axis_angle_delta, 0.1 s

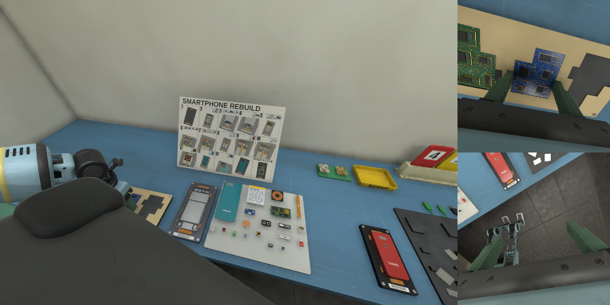R 335 -384 1141, 0 0 -100, 0 -100 0, 110. L 243 514 841, 0 0 -100, 27 -96 0, 69. Base. Head 29 43. Camera 154 40 1380, 64 35 -68, 48 -88 0

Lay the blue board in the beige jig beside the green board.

right position: 0.0 0.0 0.0
left position: 0.0 0.0 0.0; rotation: 0.69 0.70 0.21 0.1; gripper: 8.4
base: 0.0 0.0 0.0
